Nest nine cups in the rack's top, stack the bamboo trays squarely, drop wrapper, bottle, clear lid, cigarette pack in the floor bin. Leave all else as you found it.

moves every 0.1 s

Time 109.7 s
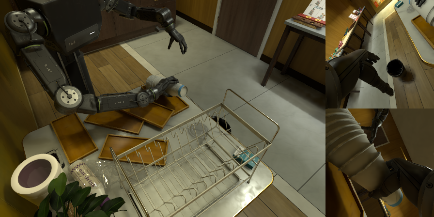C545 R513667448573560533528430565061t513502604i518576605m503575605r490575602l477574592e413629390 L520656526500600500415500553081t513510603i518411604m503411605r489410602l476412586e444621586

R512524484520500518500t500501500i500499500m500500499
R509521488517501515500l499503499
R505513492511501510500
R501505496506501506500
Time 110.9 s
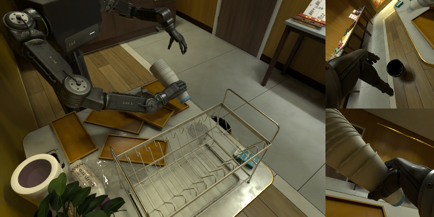C545 R517660444538558572570431518066t513499604i518578605m503576604r490575602l477574592e422618389 L520656526500600500415500553081t513510603i518411604m503411605r489410602l476412586e443621586

R499443499513505512500
R498433500506510507500
R497425501500514505500
R496421502497516503500
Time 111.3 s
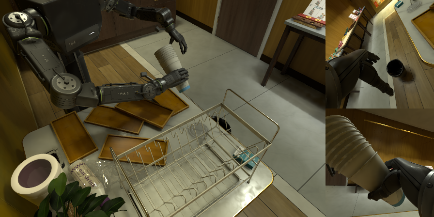C545 R518639444539555574579439503066t513499604i518578605m503576604r490575602l477574592e418610380 L520656526500600500415500553081t513510603i518411604m503411605r489410602l476412586e443621586

R496419502496517503500
R496420500496517503500
R496420497496518504500
R496423491496519504500e510485501
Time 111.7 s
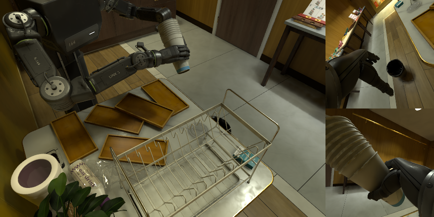C545 R517611444550560562581442490066t513499604i518578605m503576604r490575602l477574592e415611378 L520656526500600500415500553081t513510603i518411604m503411605r489410602l476412586e443621586

R496430476496522505500m500499501l500502499e509475496
R496442459496524505500e504468490
R496461442496523506500t501506501e494473485
R496479432497522506500t501508501i500496501m500498500e485480482
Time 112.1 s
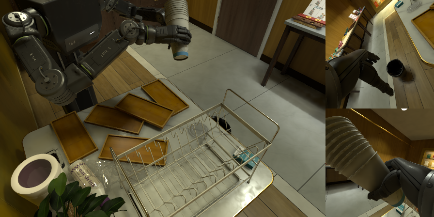C545 R517591432561566544579446471067t513498604i518578605m503576605r490575602l478574592e416602375 L520656526500600500415500553081t513510603i518411604m503411605r489410602l476412586e443621586

R496494425497520506500t500509501i500495501e480487482
R496502423498519505500t500513501i499493501m500498500e477491482
R496505423498518505500t500517501i499492501m500497500r500499500
R496506423498518505500
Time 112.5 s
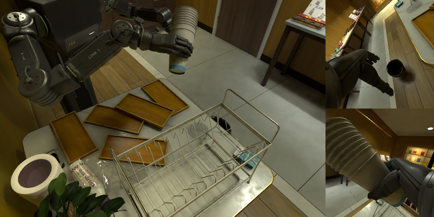C545 R516590406564571528574451455066t513499604i517578605m503576605r490575602l478574592e409598368 L520656526500600500415500553081t513510603i518411604m503411605r489410602l476412586e443622586

R496506423499518506500i500491500r500498500
R496506423499518506500m500496500
R496505424499517506500e489492493
R496505423499517505500e492490494
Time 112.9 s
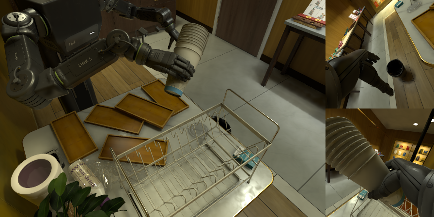C545 R515593379563576514567455441065t513500604i517578605m503576605r489575602l477574592e403596365 L520656526500600500415500553081t513510603i518411604m503411605r489410602l476412586e443622586

R496506423500518505500e495490496
R496506423500518505500
R496506424501518506500
R497506424501517506500
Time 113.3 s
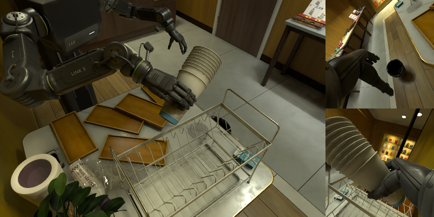C545 R514595352560580501556460428065t513500604i517578605m503576605r489575602l477574592e402593364 L520656526500600500415500553081t513510603i518411604m503411605r489410602l476412586e443621586

R497505425501517505500t500514501i500492501m500497500
R497505429501516504500
R497507443500514503500
R497509460500510503500t500516500l500501500
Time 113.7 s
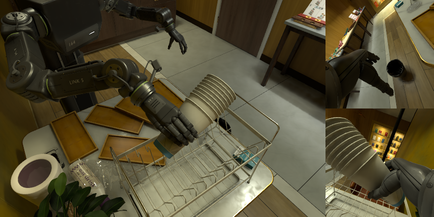C545 R514597327554584493544464418065t513500605i517578605m503576606r489575602l477574592e408590366 L520656526500600500415500553081t513510603i518411604m503411605r489410602l476412586e443621586

R498508478
R499504490
hold
R499499500500501500500
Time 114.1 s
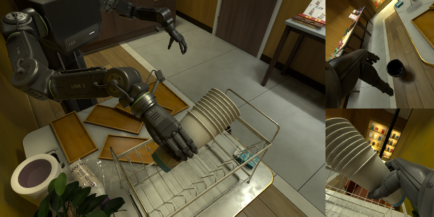C545 R513600321552585490541465416065t513500604i517578605m503576606r489575602l477575592e410589368 L520656526500600500415500553081t513510603i518411604m503411605r489410602l476412586e443621586

hold
hold
hold
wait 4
R499511502497500504500t501514500
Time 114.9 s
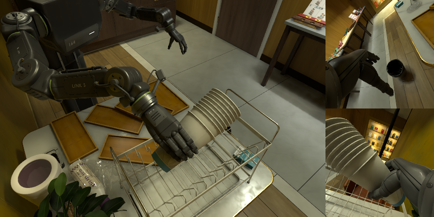C545 R514600321552585490541465416065t513500604i517578605m503576606r489575602l477575592e410589368 L520656526500600500415500553081t513510603i518411604m503411605r489410602l476412586e443621586

R499524502493501508500e504504503
R499540503489501514500
R500550503487501518500t501509501i500494501m501498500r500499500
R500554503489501518500t501506501i500496501m500499500
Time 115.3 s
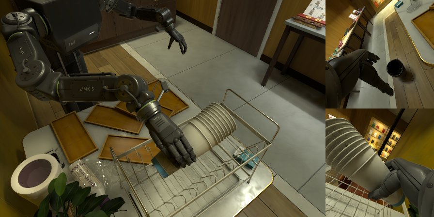C545 R513611322540589480545462419065t513500604i517578605m503576606r489575602l477575592e412591369 L520656526500600500415500553081t513510603i518411604m503411605r489410602l476412586e443621586

R499551502491501515500i500496500
R499541502495500510500t501511501i500494500m500498500
R498531501t501517500i500491500m500497499
R498519500r500498500
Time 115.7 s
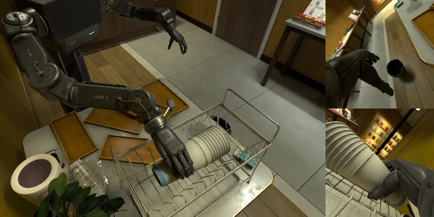C545 R513627322527592473550462422065t513500604i518578605m503576605r489575602l477575592e416596373 L520656526500600500415500553081t513510603i518411604m503411605r489410602l476412586e443621586

Rm500496500
Rt500512501i500492501m500497500
Rt500509501i500494501r500499500
Rt500508501i500495501m500498500
hold
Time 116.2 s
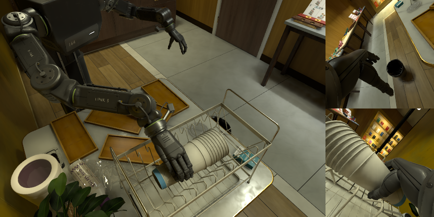C545 R513630322527592473550463422066t513499604i518578605m503576605r489575602l477575592e416597374 L520656526500600500415500553081t513510603i518411604m503411605r489410602l476412586e443621586

Rt500505500i500497500m500499500
R498498501t500501500i500499500m500499500r500499500
Rt500499500i500501500m500501500r500501500l500501500
R498497500t500499500i500502500m500502500r500502500l500502499
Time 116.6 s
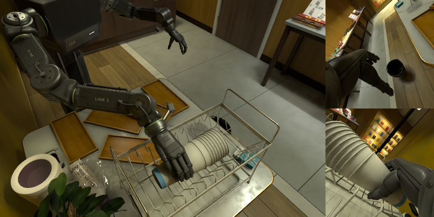C545 R513629322527592473550463422068t513498604i518579605m503577605r489575602l477576591e416597373 L520656526500600500415500553081t513510603i518411604m503411605r489410602l476412586e443621586

R498491500t500498500i500502500m500503500r500503500l500503499
R498480500t500498500i500503500m500503500r500504500l500504499
R499465501t500493499i500507499m500509500r500509500l500507497
R498451500t500492498i500509498m500511499r500513500l500508496e501477497
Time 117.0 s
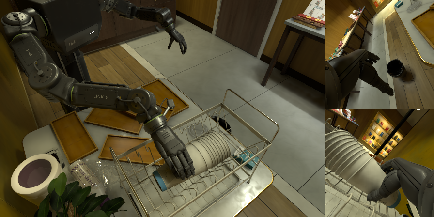C545 R513624322527592473550463422077t513494604i518584605m503582605r489581602l478579590e416595373 L520656526500600500415500553081t513510603i518411604m503411605r489410602l476412586e443621586

R498440501499496500500t500494499i500506499e499470494
R496433502499490500500
R491444514499483500500l499505498
R482468535499477500500
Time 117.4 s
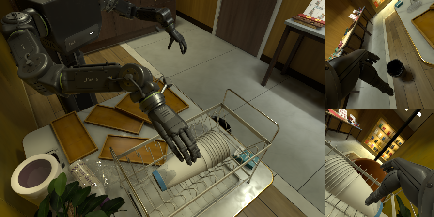C545 R513603323529592474557462427081t513488603i518590604m503590604r489591602l478583588e413586370 L520656526500600500415500553081t513510603i518411604m503411605r489410602l476412586e443621586

R473495553499473501500l499505497
R467514563499473501500
R466522566500473501500l499502499
R467524568500473501500e454514486
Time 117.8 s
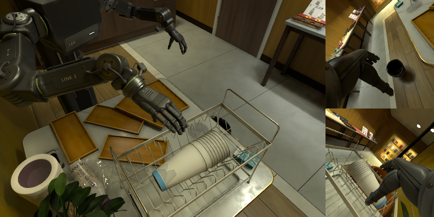C545 R503604343535592482577461449081t513488603i518590604m503590604r489591602l477589585e396591361 L520656526500600500415500553081t513510603i518411604m503411605r489410602l476412586e443621586

R467525568500473502500e459511490
R467526569500473502500e461508492
R467526568500473501500
R467526568500473501500
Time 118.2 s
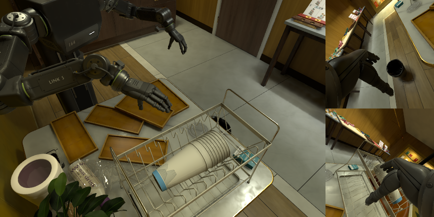C545 R493612366538592492589461476081t513488603i518590604m503590604r489591602l476589585e383594358 L520656526500600500415500553081t513510603i518411604m503411605r489410602l476412586e443621586

R467525568500473501500
R468525568500473501500
R468525569500473501500
R468525569500473500500
